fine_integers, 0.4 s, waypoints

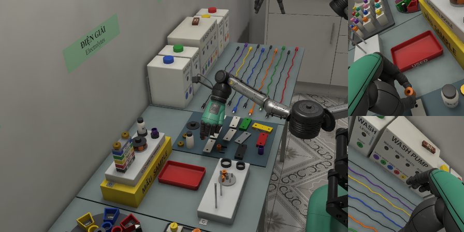R 519 -298 338, 0 0 -100, 100 0 0, 96, tips 15 -12 123, 21 106 124, 4 106 125, -13 107 122, -28 104 102. L 644 360 90, 23 1 -97, 4 -100 0, 3, tips 15 -33 124, 16 -58 125, 7 -44 64, -9 -41 57, -21 -41 52. Base. Camera 292 1412 929, 34 -76 -56, -93 -35 -8
51863,-29762,33842,-22203,-22191,19,9600,1497,-1203,12307,2110,10564,12424,396,10632,12533,-1253,10667,12163,-2814,10435,10223,64427,36013,9000,-31116,-588,-3674,279,1504,-3301,12384,1629,-5801,12491,683,-4359,6420,-950,-4103,5688,-2148,-4086,5180,0,0,0

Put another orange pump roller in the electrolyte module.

51807,-29760,33913,-22217,-22206,13,9600,1492,-1200,12307,2112,10562,12425,393,10631,12533,-1256,10665,12164,-2816,10434,10224,56541,45545,9635,-31193,4585,-3558,0,1614,-4288,12119,1766,-4871,12161,680,-4406,6303,-1004,-4160,5631,-2120,-4098,5128,-20,9,-3
